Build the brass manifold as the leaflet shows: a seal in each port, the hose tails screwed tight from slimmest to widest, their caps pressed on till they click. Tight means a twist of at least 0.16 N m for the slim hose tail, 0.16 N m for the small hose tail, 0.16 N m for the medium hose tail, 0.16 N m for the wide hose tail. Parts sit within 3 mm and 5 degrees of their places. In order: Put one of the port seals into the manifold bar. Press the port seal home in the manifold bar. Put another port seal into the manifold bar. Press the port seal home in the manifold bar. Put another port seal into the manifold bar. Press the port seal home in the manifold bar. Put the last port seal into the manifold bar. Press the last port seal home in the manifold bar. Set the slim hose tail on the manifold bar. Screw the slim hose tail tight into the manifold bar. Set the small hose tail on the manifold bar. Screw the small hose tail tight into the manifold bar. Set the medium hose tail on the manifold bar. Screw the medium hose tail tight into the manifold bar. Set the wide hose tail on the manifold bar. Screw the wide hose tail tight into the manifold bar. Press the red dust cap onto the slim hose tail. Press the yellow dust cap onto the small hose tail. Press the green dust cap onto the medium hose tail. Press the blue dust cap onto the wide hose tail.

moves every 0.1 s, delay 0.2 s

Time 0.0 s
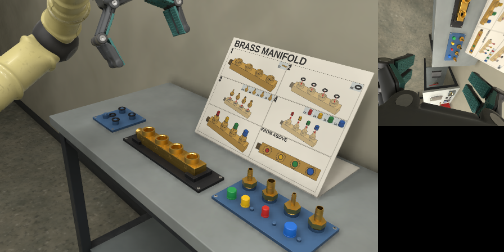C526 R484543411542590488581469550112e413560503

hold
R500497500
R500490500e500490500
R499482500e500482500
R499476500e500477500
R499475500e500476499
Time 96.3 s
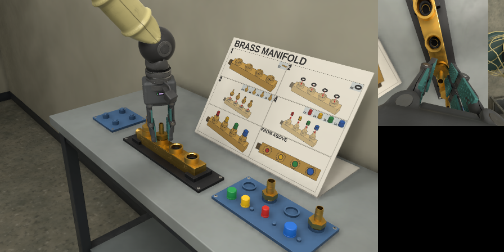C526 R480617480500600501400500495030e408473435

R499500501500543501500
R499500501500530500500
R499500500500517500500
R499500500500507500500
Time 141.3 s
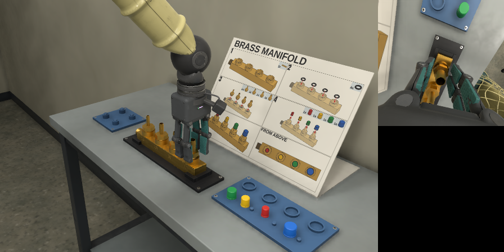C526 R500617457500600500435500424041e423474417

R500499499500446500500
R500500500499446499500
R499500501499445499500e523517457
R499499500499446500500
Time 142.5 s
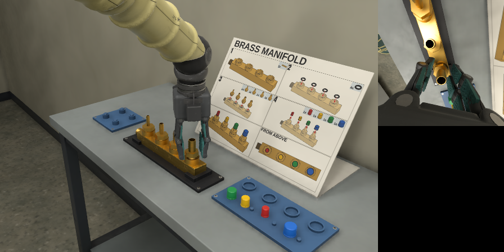C526 R500616457500600500597500523041e451497364

R499500500500445500500
R499500500499445500500e513526483
R499500501499445499500
R500499501499447499500e511523487
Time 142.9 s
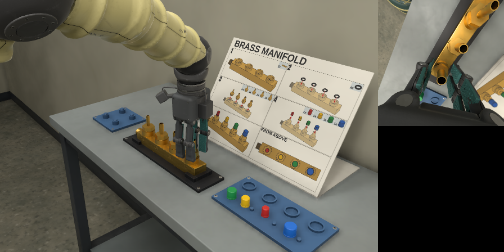C526 R500616457500600500548500588041e457509355

R499500500499448499500
R499500500500448500500
R499500500500452500500e507518491
R500499500500472499500
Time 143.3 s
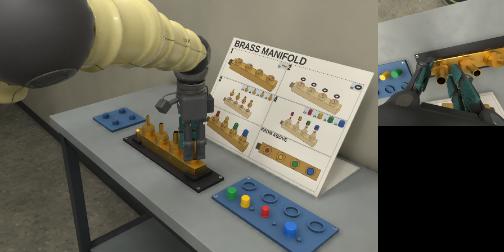C526 R500616457500600500470500595041e462519349

R500500501500491500500
R499499501
hold
R499499500500500500479
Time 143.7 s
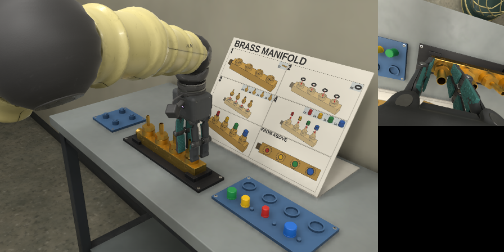C526 R500616457500600500439499579041e464524346

hold
hold
hold
R500500500500505500500
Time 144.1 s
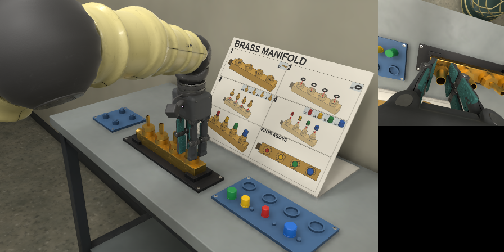C526 R500615457500600500439499579030e464523346

R500500501500524500500
R500500501500543500500e494485507
R500500501501552500500
R500500500501553501500
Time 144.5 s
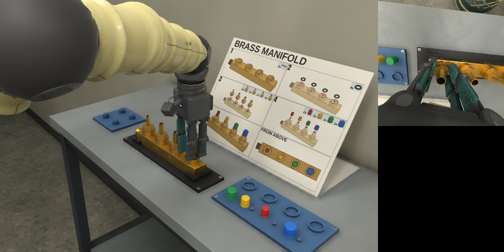C526 R500615457500600500451500587030e463522347

R500500500501554501500e491480511
R500500500501554500500
R500500501501555500500e488476516
R500500501501556501500
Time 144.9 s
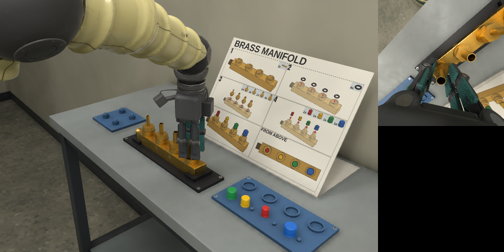C526 R500616457500600500538500592030e460513352

R500500501501555501500e486474520
R500500500500555501500
R500500500500555501500e483473526
R500500500500555501500
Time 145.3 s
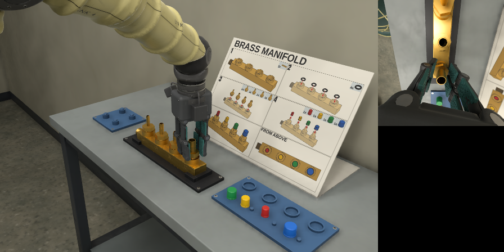C526 R500616457500600501594500533030e454502359

R500500501500555501500e481474532
R500500501500555501500
R500500501500554501500
R500500501500555501500e478477538
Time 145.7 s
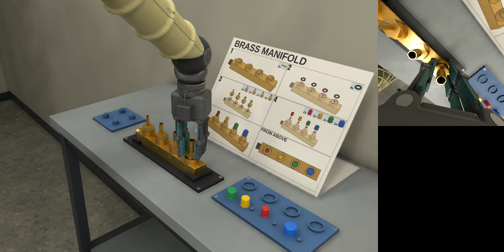C526 R500616457500600500588500452030e446490372

R499500501500555500500
R499500501501555500500
R499500501501554501500e479486540
R499500501501555501500
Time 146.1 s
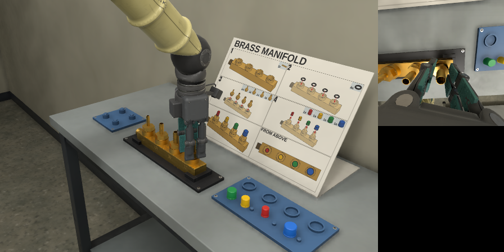C526 R500616457500600500523500403030e436480389

R499500501501555501500e479491543
R499500501500554500500
R499500501500555500500e479496544
R499500501501555501500
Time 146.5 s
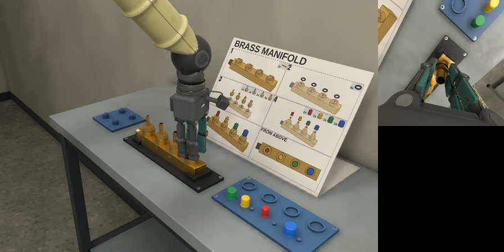C526 R500616457500600500443500418030e427475408

R500500501501555501500
R500500501500555500500
R499500501500555500500
R499500501500554501500e482510545
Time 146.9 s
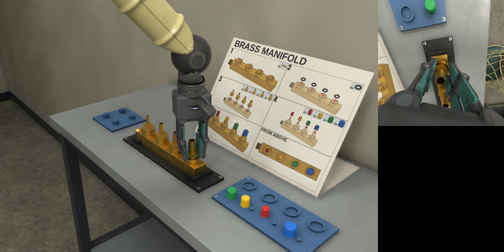C526 R500616457500600501401500488030e418474426

R499500500500554501500
R500501500500552501500
R500500501500534500500
R500500501500512500500
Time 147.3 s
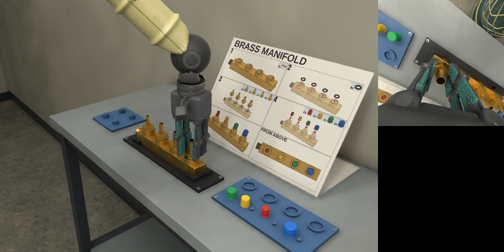C526 R500616457500600501424500565030e409478447

hold
hold
R500500500500499500515
R499500500500499500511
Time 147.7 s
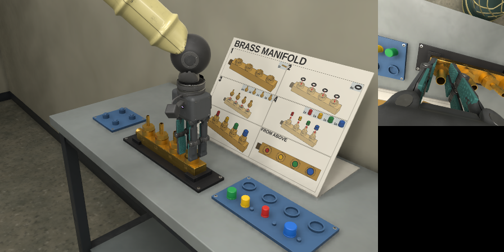C526 R500616457500600500439500579030e406482455

hold
hold
R500500500500490500500e505496489
R500500500499468500500
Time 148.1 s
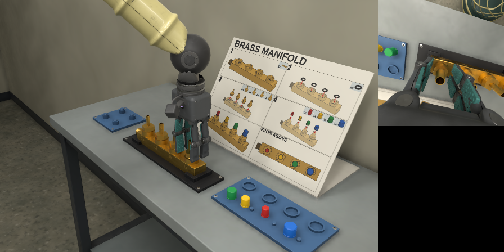C526 R500616457500600500439500579045e406481455

R500500499499451500500
R500499499500445500500e519486453
R500499500500445500500
R500499500500445499500
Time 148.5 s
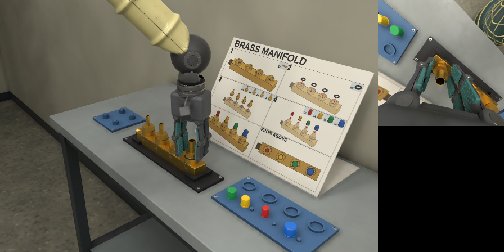C526 R500617457500600500407500537041e410478445

R500500501500445499500e520495453
R500500501499445499500
R500499500499445500500e521501454
R499499500499446500500
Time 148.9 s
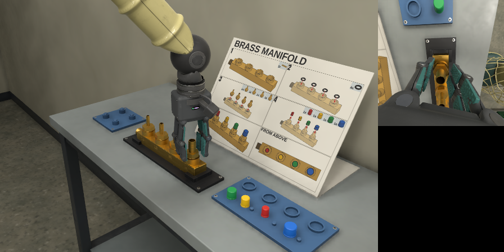C526 R500616457500600500411500455041e419474425

R500500500500445499500
R500500500500445499500e523509454
R500500500499446500500
R499500500499446500500e524515456
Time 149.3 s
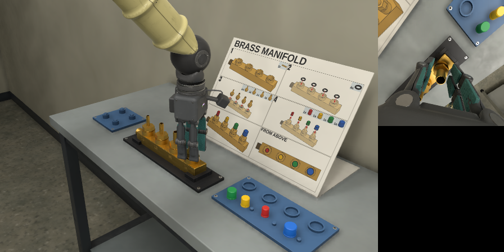C526 R500616457500600500473501404041e428476405

R499500501499446499500
R500499500499445499500e523520458
R500499500499445500500
R500500500500445500500
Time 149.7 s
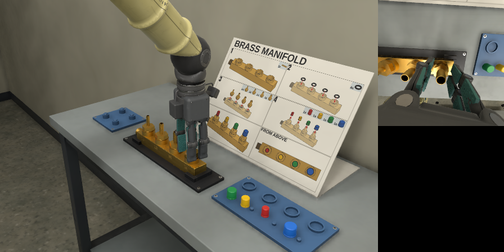C526 R500616457500600500553500415041e438482387

R499501500500445499500e521527465
R499500500499445499500
R499500500499446499500e519528471
R499500501499446500500
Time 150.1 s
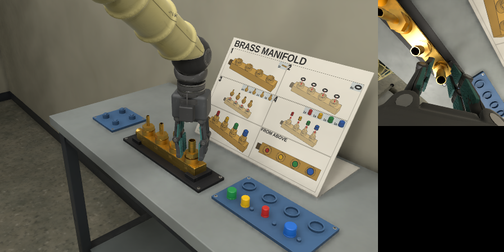C526 R500616457500600500599500484041e448492370

R500500500499445500500e517529476
R500500500499445499500
R499500500500446499500e513527481
R499500501499445500500
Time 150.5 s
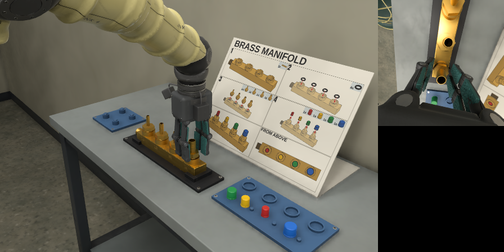C526 R500616457500600500578500562041e455505358

R499500500499446499500e512525485
R499500500500447499500
R499500500500448500500
R500500500499448500500e508519492
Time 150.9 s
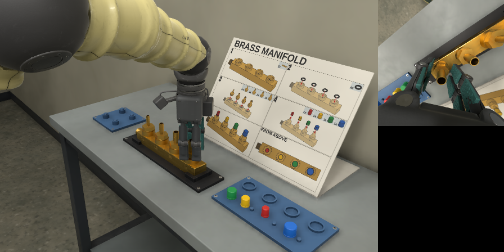C526 R500616457500600500507500600041e461515351

R500500501499454499500
R499499501500473499500
R499499500
hold
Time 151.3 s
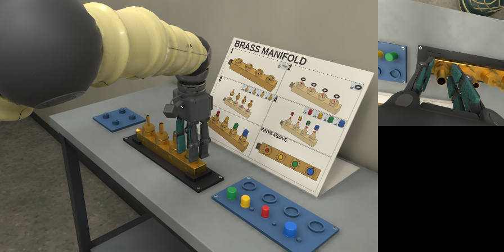C526 R500616457500600500441500580041e464523347

hold
R499500500500500500479
hold
hold
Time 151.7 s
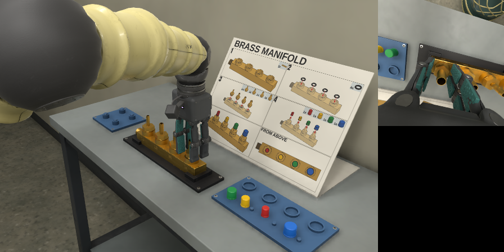C526 R500616457500600500439500579041e464524346

hold
R500499501500507500500
R500499501500527501500e498492505
R500499501500544501500
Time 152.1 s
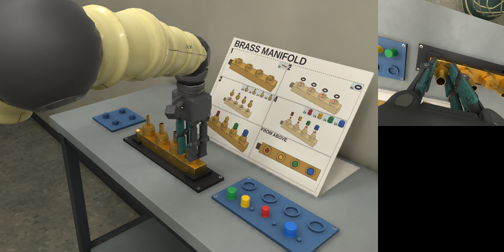C526 R500616457500600501439500579030e464524346

R500499501501551501500e493483508
R500499500501552500500
R500499500501553500500e491481510
R500499500501555501500
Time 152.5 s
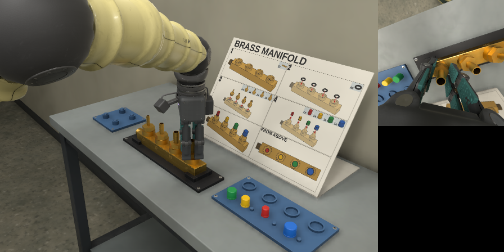C526 R500616457500600500500500600030e462518349

R500499500501555501500
R500500500501555500500e487475517
R500499500500555500500
R500499500500554500500
